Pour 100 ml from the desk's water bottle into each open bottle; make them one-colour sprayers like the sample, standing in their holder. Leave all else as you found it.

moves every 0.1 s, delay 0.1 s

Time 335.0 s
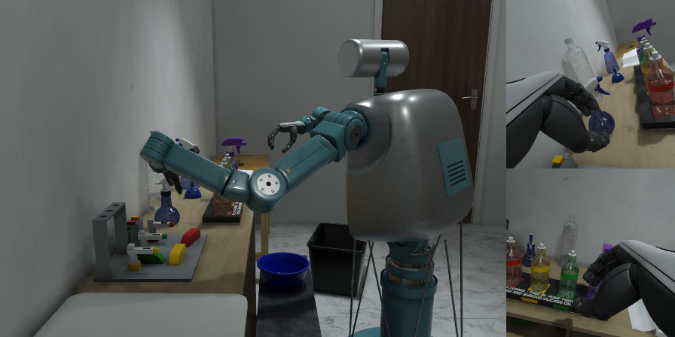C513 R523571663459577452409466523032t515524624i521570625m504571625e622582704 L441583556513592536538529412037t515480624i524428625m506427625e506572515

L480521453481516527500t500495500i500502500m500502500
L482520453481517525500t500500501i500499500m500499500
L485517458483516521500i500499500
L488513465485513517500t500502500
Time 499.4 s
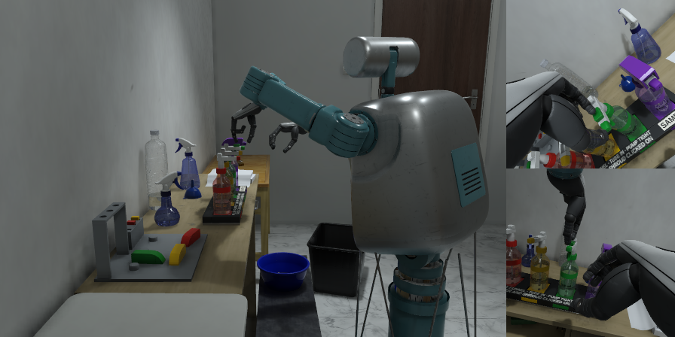C513 R524571663458577452409465524032t515524624i521570625m504571625e630578685 L489561649495600498600505494018t515476624i515430626m507457574e504511576

hold
hold
hold
hold
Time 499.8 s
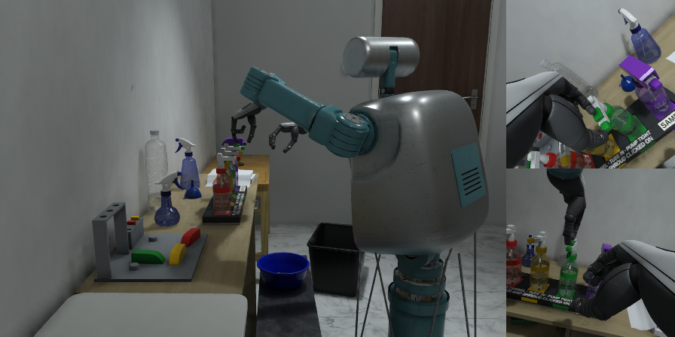C513 R524571663458577452409465524032t515524624i521570625m504571625e630578685 L489561649495600498600505494018t515476624i515430626m507457574e504511576

hold
hold
hold
hold
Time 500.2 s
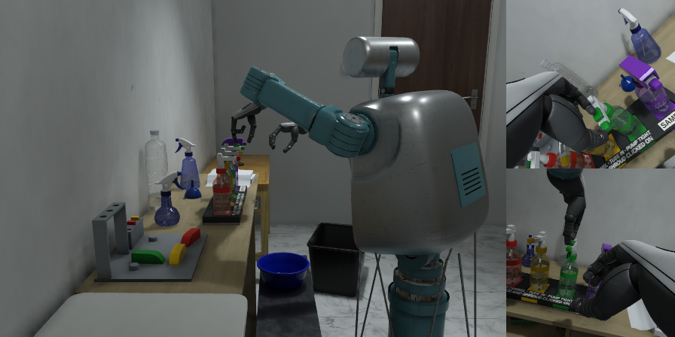C513 R524571663458577452409465524032t515524624i521570625m504571625e630578685 L489561649495600498600505494018t515476624i515430626m507457574e504511576

hold
hold
hold
hold
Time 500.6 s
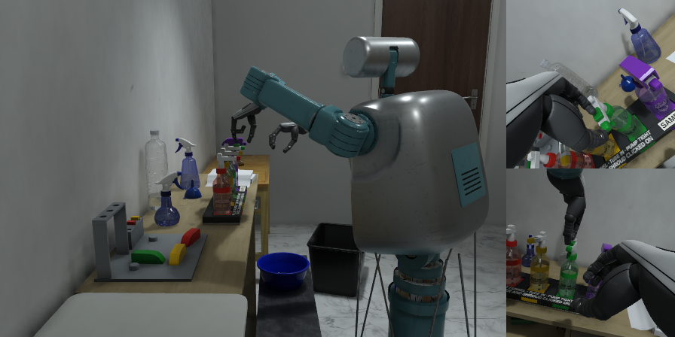C513 R524571663458577452409465524032t515524624i521570625m504571625e630578685 L489561649495600498600505494018t515476624i515430626m507457574e504511576

hold
hold
hold
hold
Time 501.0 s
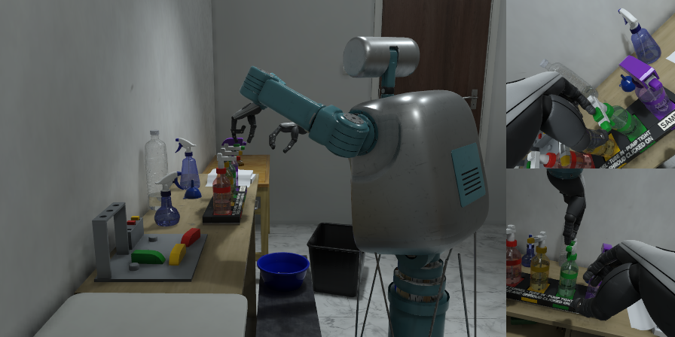C513 R524571663458577452409465524032t515524624i521570625m504571625e630578685 L489561649495600498600505494018t515476624i515430626m507457574e504511576

hold
hold
hold
L499490498e503491497
